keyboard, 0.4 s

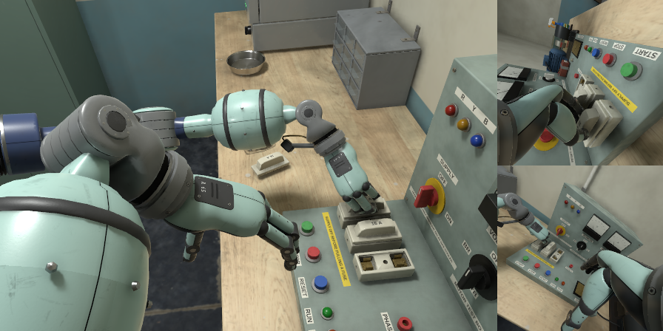R -36 372 247, 0 100 0, 100 0 8, 96, tips 15 -12 123, 21 106 124, 4 106 125, -13 107 122. L 209 582 491, 61 79 6, -8 -1 100, 16, tips 15 -29 124, 24 -60 125, 7 -60 125, -10 -40 63. Camera 694, -4 69 73, 100 6 0

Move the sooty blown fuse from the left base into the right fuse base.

L> r11 w1 x15 ring 0 0 -4
